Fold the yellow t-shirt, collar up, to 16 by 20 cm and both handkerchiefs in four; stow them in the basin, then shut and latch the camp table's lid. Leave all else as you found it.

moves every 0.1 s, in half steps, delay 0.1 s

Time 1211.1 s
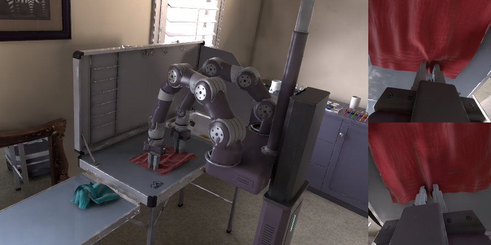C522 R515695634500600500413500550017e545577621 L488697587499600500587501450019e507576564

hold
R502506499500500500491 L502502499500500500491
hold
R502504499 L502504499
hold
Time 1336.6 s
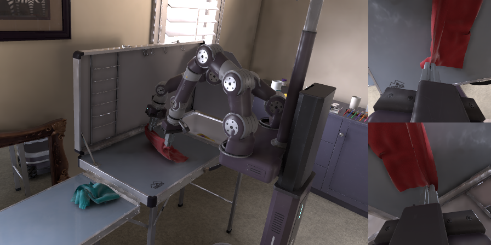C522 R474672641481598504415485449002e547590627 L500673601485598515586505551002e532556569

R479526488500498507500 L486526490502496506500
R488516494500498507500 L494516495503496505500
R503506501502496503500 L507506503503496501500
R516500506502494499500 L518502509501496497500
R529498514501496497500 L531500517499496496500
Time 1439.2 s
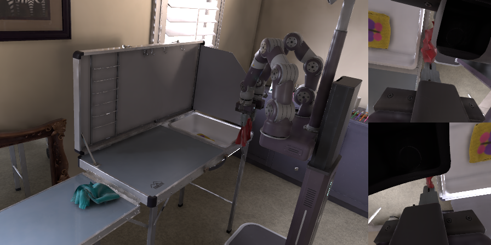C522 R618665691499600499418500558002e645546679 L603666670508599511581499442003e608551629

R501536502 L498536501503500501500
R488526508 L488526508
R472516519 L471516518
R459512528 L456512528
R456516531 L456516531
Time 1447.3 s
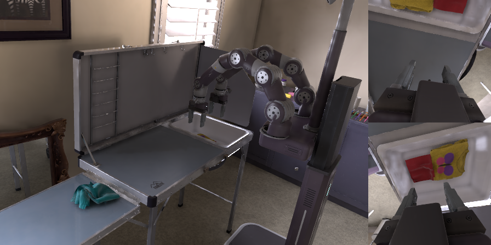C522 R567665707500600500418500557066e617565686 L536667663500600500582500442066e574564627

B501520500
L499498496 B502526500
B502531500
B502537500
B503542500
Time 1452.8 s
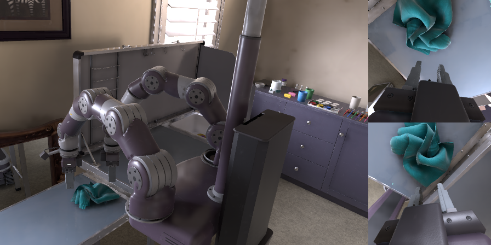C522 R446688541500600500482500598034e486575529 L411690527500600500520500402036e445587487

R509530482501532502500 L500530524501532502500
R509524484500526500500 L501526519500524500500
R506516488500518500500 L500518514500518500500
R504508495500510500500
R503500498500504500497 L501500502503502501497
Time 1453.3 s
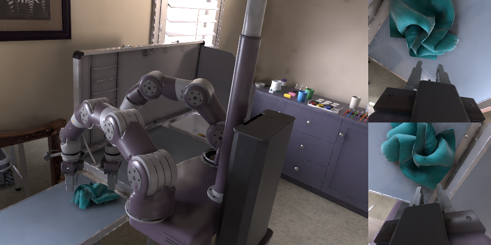C522 R448694538500600500504500600034e485579528 L410697532500600499500499400036e445595490

L502498499503500501497
L502498499
hold
hold
R500488507500492500505 L503502501
R501476516500486500512 L503508501
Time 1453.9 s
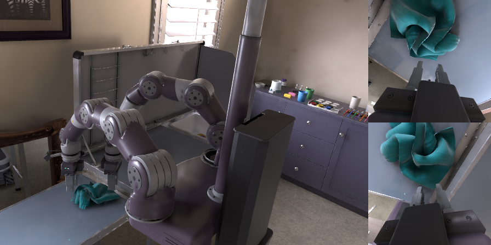C522 R448694538500600500503500600034e485578528 L410697532500600500500500400033e445595490

R503468525498480501500 L506514501
R502466530498474501505 L506518501498500501500
R500470532500472500500 L504520499
R500476532502472499504 L502518499
R499480527500472500500 L502518499
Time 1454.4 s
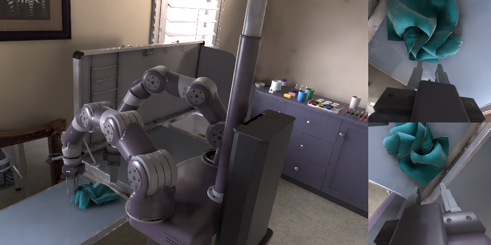C522 R448686546500600499481500598052e488573532 L411701533500600499500499400033e445600491

R499482527500472500500 L500516500
R498486528500470500500 L502516499
R499490527500472500504 L502514499
R499492523501476502500 L502510499
R500496514503482501500 L501506497
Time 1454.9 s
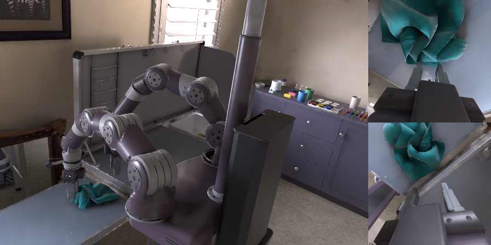C522 R447682553500600499455501590056e490573536 L411706533500600499500499400033e445604492

R502498506502490499500 L501502497
hold
L502498499
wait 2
L502500499
L502504499
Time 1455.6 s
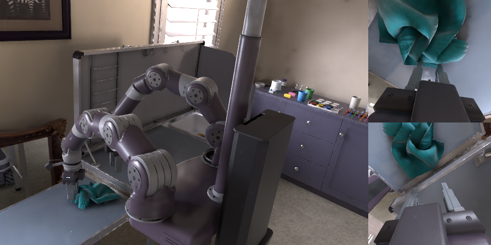C522 R447682555500600500450500586056e490573537 L411707533500600500500500400033e445604492

L502504499
L502504499
L502504499
L502504499
hold
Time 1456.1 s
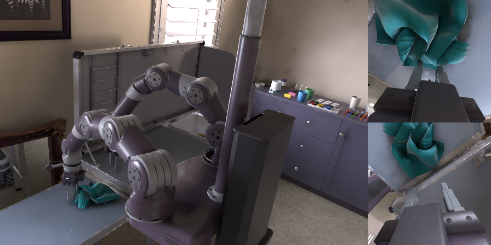C522 R447682555500600500450500587056e490573537 L411709533500600500500500400033e444606492

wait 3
L501500497
L501502497
L502504499
hold
R500498500 L502504499500500500490
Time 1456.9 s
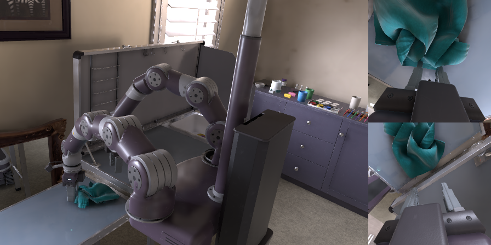C522 R447682555500600500450500587056e490573537 L411709533500600500500500400033e444606492

hold
hold
hold
L502504496498500501490
L502504496498500501490
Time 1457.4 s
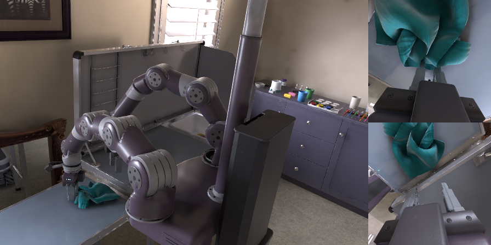C522 R447682555500600500450500587056e489573537 L411709533500600500500500400013e444606492

L504504495500500500503
hold
L502504496497502499492
L502504496497502499500
hold
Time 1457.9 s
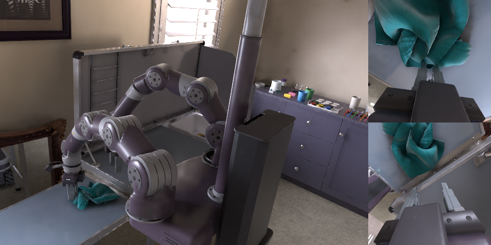C522 R447682555500600500450500587056e489573537 L411709533500600500499500400009e444606492

hold
L503506498500500500495
L503504498500500500495
hold
hold
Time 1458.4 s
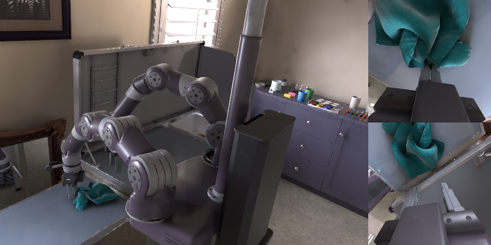C522 R447682555500600500450500587056e489573537 L411709533500600500499500400006e444606492

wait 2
R493498500500496500500 L499498491498498501500
R482498502500490500500 L494490487498494501500
R472498502500484500500 L486480483500490500500
R468498503501478502500 L481474479500488500500
R465498502501478502500 L480478478499486498500
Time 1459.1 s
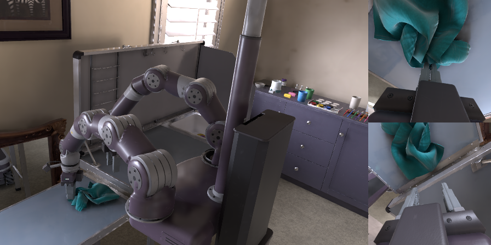C522 R443682556500600500442500582056e487576537 L408707530500600500505500400006e443603490

R463500503500478500500 L479484476497484499500
R463502503500478500500 L479488476498480501500
R463504503501478502500 L477492474500478500500
R465506502499478503500 L476494473500478500500
R466508504499478503500 L477494470500480500500
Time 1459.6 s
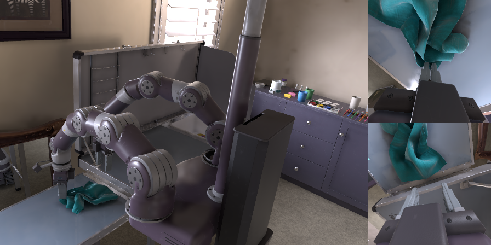C522 R432683557500600500426500567056e482583537 L402704524500600499522499403006e439601486

R472508502501482502500 L482496474498484501500
R480506502501488502500 L486498480498486501500
R490500500500494500500 L495498489
hold
R502498499 L502498499
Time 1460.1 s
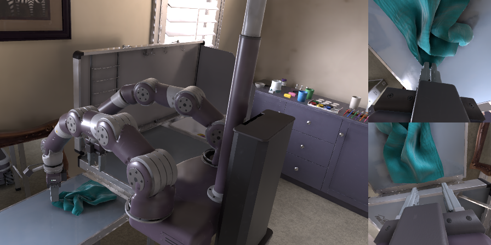C522 R426684557500600500418500558056e480588537 L398703519500600499534499406006e437600483

hold
hold
R494508502502500503496
R485518503502500506488
R479530505502500506500
R476538507503500508492
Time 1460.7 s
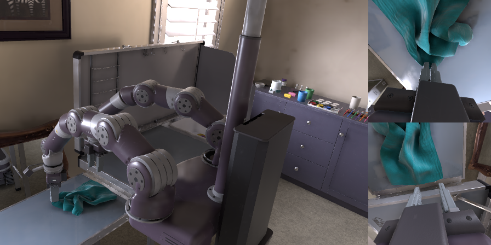C522 R424687558498600501418498558044e479593537 L398703519500600499534499406006e437601483

R479542505503500508500
R485544503503500508500
R489546502503500508500
R497546502
R498538501
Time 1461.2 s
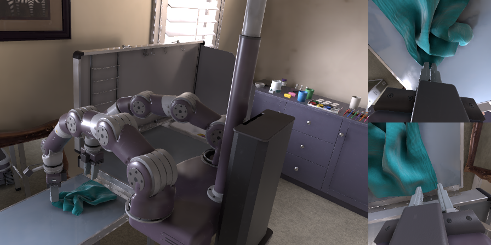C522 R419700559492600503419492558036e477604538 L398703519500600499534499406006e437600483

R500528500501500502497
R502514499
hold
hold
hold
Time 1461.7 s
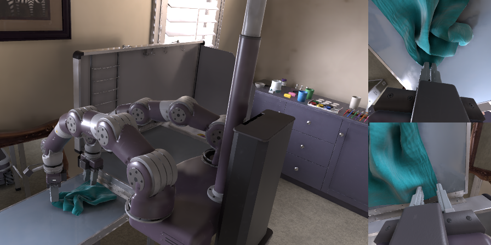C522 R419705559492600503419491558033e476608538 L398703519500600499534499406006e437600483

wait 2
R502500499
R502504499
R502504499
R503504501
R503504501
R502506499
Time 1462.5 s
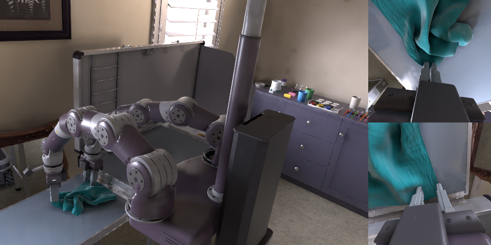C522 R418706559492600503419492558033e476609538 L398703519500600499534499406006e437601483

hold
R502506499
hold
hold
hold
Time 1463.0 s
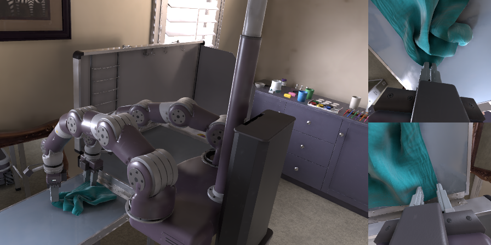C522 R418707559492600503419492558033e476610538 L398703519500600499534499406006e437601483

R502504499
hold
hold
R502504499499500503492
hold
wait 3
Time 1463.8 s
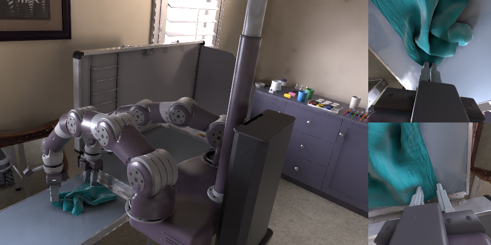C522 R418707559492600503419492558025e476610538 L398703519500600499534499406006e437601483

hold
R502504499501500502492
hold
hold
hold
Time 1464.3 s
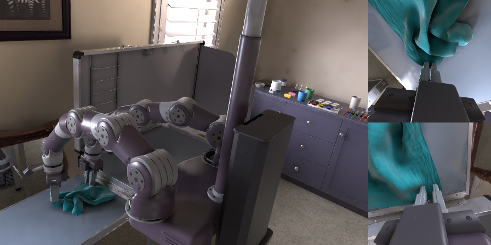C522 R418707559491600503419491558017e476609538 L398703519500600499534499406006e437601483

R502504499500500500492
hold
hold
hold
R502504499499500503491
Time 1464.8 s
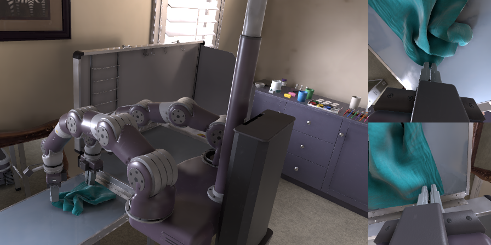C522 R418707559492600503419491558009e476610538 L398703519500600499534499406006e437601483

hold
R503504501500500500500
hold
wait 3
R502502499
R507502495
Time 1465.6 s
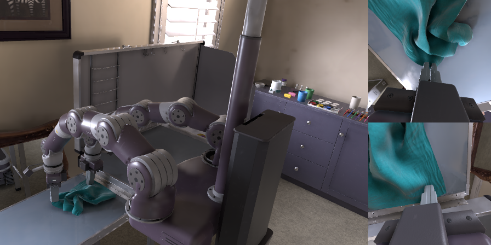C522 R418707559492600503419491558000e476610538 L398703519500600499534499406006e437601483

R514502488
R520502479
R523502477
R523502477
R522504480
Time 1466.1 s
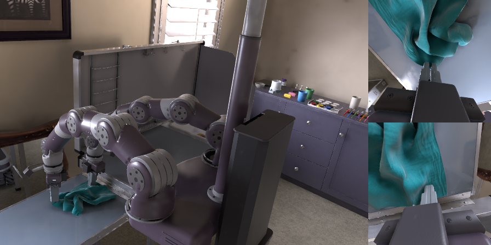C522 R422707555491600504419491558000e477604536 L398703519500600499534499406006e437601483

R522504480
R524504479
R519504482
hold
hold
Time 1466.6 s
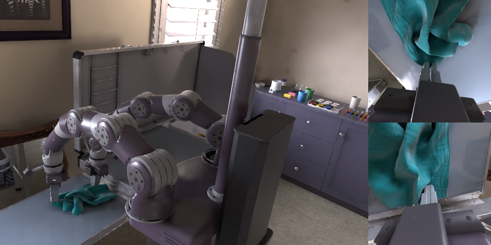C522 R426707551491600504419491558000e477601534 L398703519500600499534499406006e437601483

hold
R500486500495500493516
R495468503494498487536
R486470507495498489500
R483484507496500491500
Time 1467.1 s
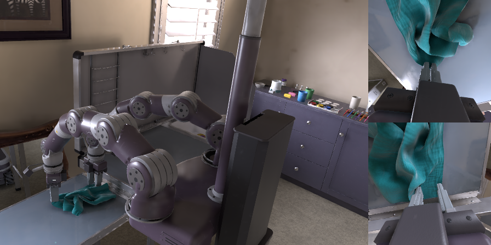C522 R424703552498600500418498557036e477601535 L398703519500600499534499406006e437601483

hold
R498498501
hold
hold
R509504503500498500500
R516510506500494500500
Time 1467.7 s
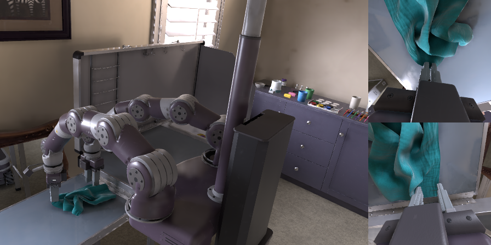C522 R423702553500600499418500557036e476604536 L398703519500600499534499406006e437601483

R517512508501494502500
R517512508501494502500
R512506504
hold
hold
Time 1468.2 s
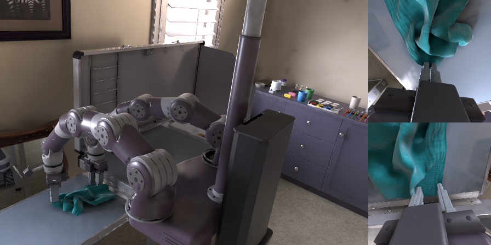C522 R426705554500600500415500553036e477603537 L398703519500600499534499406006e437601483

hold
R502500499
R502504499
R502506499
R503506501
R503506501
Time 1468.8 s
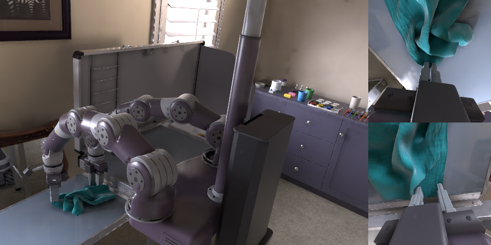C522 R426707554500600500416500553036e477605537 L398703519500600499534499406006e437601483

R502506499
R502504499
hold
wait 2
R503506498
hold
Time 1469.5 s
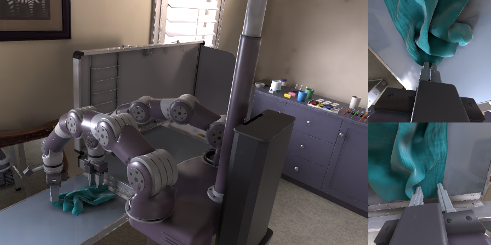C522 R426707554500600500416500554036e477605537 L398703519500600499534499406006e437601483

hold
R502506499500500500490
R502506499500500500490
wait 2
R504506499500500500493
hold
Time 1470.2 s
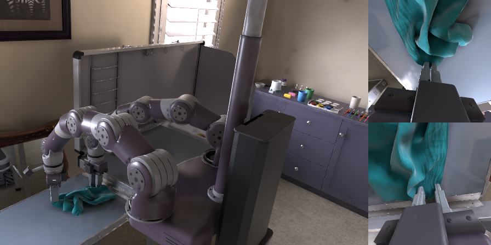C522 R426707554500600500416499554020e477606537 L398703519500600499534499406006e437601483

hold
hold
R503506498499500498492
hold
hold
